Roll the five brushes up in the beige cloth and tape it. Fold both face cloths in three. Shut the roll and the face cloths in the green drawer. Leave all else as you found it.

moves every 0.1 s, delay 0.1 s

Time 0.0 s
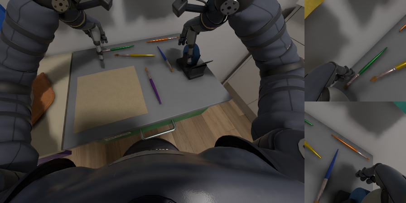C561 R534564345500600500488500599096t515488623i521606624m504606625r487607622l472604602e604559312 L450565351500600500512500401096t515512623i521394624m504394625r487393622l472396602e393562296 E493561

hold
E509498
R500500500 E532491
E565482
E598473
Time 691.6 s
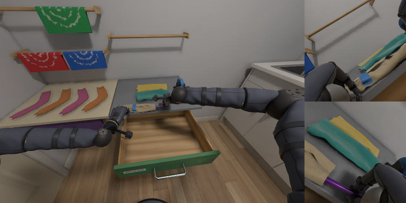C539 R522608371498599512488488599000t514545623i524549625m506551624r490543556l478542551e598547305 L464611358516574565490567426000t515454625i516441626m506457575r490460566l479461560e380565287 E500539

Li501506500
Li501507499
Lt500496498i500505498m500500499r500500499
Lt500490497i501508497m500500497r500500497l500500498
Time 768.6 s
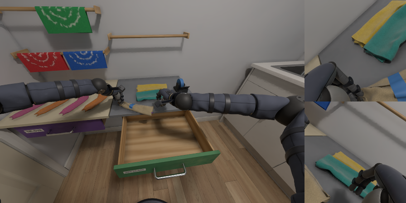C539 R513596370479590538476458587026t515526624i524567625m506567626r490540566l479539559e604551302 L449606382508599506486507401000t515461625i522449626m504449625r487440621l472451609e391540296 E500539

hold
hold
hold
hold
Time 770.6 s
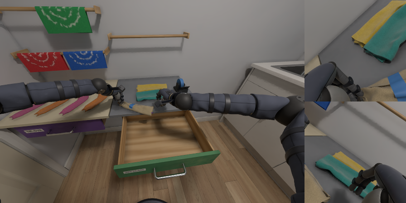C539 R513596370479590538476458587026t515526624i524567625m506567626r490540566l479539559e604551302 L449606382508599506486507401000t515461625i522449626m504449625r487440621l472451609e391540296 E500539

hold
hold
hold
hold
hold
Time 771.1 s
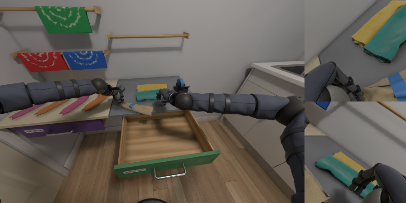C539 R513596370479590538476458587026t515526624i524567625m506567626r490540566l479539559e604551302 L449606382508599506486507401000t515461625i522449626m504449625r487440621l472451609e391540296 E500539

hold
hold
hold
hold
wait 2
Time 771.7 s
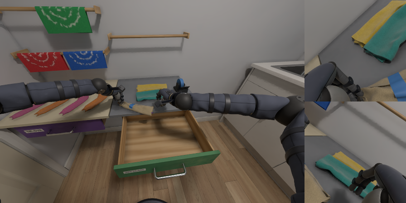C539 R513596370479590538476458587026t515526624i524567625m506567626r490540566l479539559e604551302 L449606382508599506486507401000t515461625i522449626m504449625r487440621l472451609e391540296 E500539

hold
hold
hold
hold
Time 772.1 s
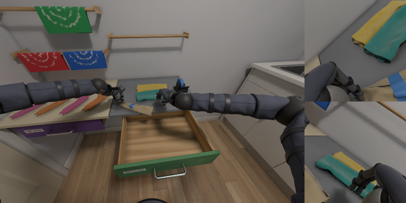C539 R513596370479590538476458587026t515526624i524567625m506567626r490540566l479539559e604551302 L449606382508599506486507401000t515461625i522449626m504449625r487440621l472451609e391540296 E500539

hold
hold
hold
hold
hold
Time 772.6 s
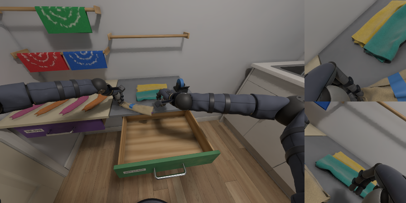C539 R513596370479590538476458587026t515526624i524567625m506567626r490540566l479539559e604551302 L449606382508599506486507401000t515461625i522449626m504449625r487440621l472451609e391540296 E500539

hold
hold
hold
hold
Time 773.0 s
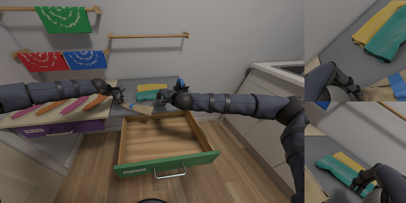C539 R513596370479590538476458587026t515526624i524567625m506567626r490540566l479539559e604551302 L449606382508599506486507401000t515461625i522449626m504449625r487440621l472451609e391540296 E500539

hold
hold
hold
hold
hold
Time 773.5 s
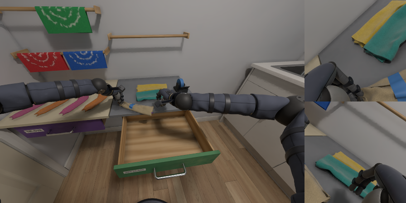C539 R513596370479590538476458587026t515526624i524567625m506567626r490540566l479539559e604551302 L449606382508599506486507401000t515461625i522449626m504449625r487440621l472451609e391540296 E500539

hold
hold
hold
hold
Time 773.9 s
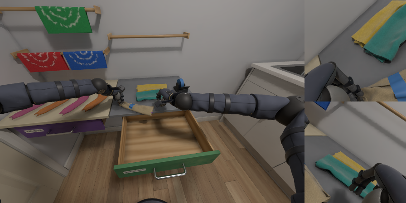C539 R513596370479590538476458587026t515526624i524567625m506567626r490540566l479539559e604551302 L449606382508599506486507401000t515461625i522449626m504449625r487440621l472451609e391540296 E500539

hold
hold
hold
hold
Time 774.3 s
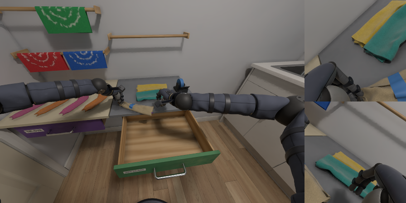C539 R513596370479590538476458587026t515526624i524567625m506567626r490540566l479539559e604551302 L449606382508599506486507401000t515461625i522449626m504449625r487440621l472451609e391540296 E500539

hold
hold
hold
hold
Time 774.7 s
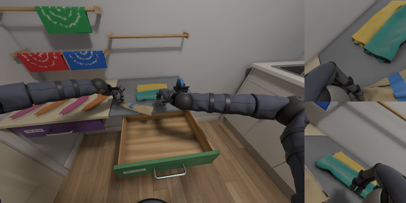C539 R513596370479590538476458587026t515526624i524567625m506567626r490540566l479539559e604551302 L449606382508599506486507401000t515461625i522449626m504449625r487440621l472451609e391540296 E500539

hold
hold
R498502496503501500500t500493500i500507500m500507500
R496503491506503501500
